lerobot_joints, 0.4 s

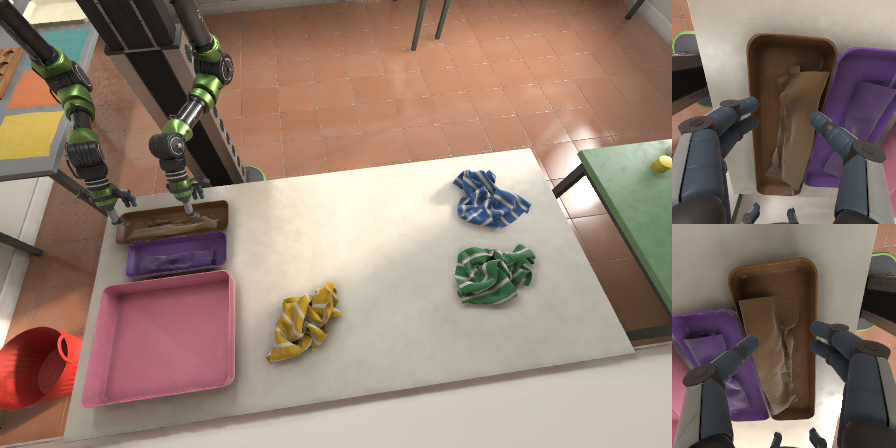R joints -20 -14 110 -16 -58 -155, 426 -118 107, 1 0 -100, -100 2 -1, 56, tips 0 -37 146, 12 37 147, -12 37 147. L joints -21 -13 109 -16 -59 -156, 428 117 107, 0 0 -100, 100 -1 0, 56, tips 0 37 146, 12 -36 147, -12 -36 147. Torso joints 765. Base. Camera 1034 532 1057, -44 5 -90, 14 99 -1
{"right_j1.pos": -20.3, "right_j2.pos": -14.0, "right_j3.pos": 109.5, "right_j4.pos": -16.2, "right_j5.pos": -57.8, "right_j6.pos": -154.6, "right_grip.pos": 45, "right_thumb_x.pos": 0.0, "right_thumb_y.pos": -36.7, "right_thumb_z.pos": 145.6, "right_index_x.pos": 11.5, "right_index_y.pos": 36.6, "right_index_z.pos": 146.5, "right_middle_x.pos": -11.5, "right_middle_y.pos": 36.6, "right_middle_z.pos": 146.5, "left_j1.pos": -21.3, "left_j2.pos": -13.0, "left_j3.pos": 108.9, "left_j4.pos": -15.7, "left_j5.pos": -58.8, "left_j6.pos": -155.6, "left_grip.pos": 45, "left_thumb_x.pos": 0.0, "left_thumb_y.pos": 37.3, "left_thumb_z.pos": 145.5, "left_index_x.pos": 11.5, "left_index_y.pos": -36.0, "left_index_z.pos": 146.6, "left_middle_x.pos": -11.5, "left_middle_y.pos": -36.0, "left_middle_z.pos": 146.7, "t1.pos": 765.2, "forward.pos": 0.0, "left.pos": 0.0, "turn_left.pos": 0.0}

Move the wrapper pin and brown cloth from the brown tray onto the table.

{"right_j1.pos": -20.4, "right_j2.pos": -14.0, "right_j3.pos": 109.5, "right_j4.pos": -16.3, "right_j5.pos": -57.9, "right_j6.pos": -154.5, "right_grip.pos": 45, "right_thumb_x.pos": 0.0, "right_thumb_y.pos": -36.6, "right_thumb_z.pos": 145.5, "right_index_x.pos": 11.5, "right_index_y.pos": 36.2, "right_index_z.pos": 146.5, "right_middle_x.pos": -11.5, "right_middle_y.pos": 36.2, "right_middle_z.pos": 146.5, "left_j1.pos": -21.2, "left_j2.pos": -13.0, "left_j3.pos": 108.9, "left_j4.pos": -15.6, "left_j5.pos": -58.7, "left_j6.pos": -155.7, "left_grip.pos": 44, "left_thumb_x.pos": 0.0, "left_thumb_y.pos": 37.5, "left_thumb_z.pos": 145.5, "left_index_x.pos": 11.5, "left_index_y.pos": -35.6, "left_index_z.pos": 146.5, "left_middle_x.pos": -11.5, "left_middle_y.pos": -35.6, "left_middle_z.pos": 146.6, "t1.pos": 765.2, "forward.pos": 0.1, "left.pos": -1.1, "turn_left.pos": 0.0}
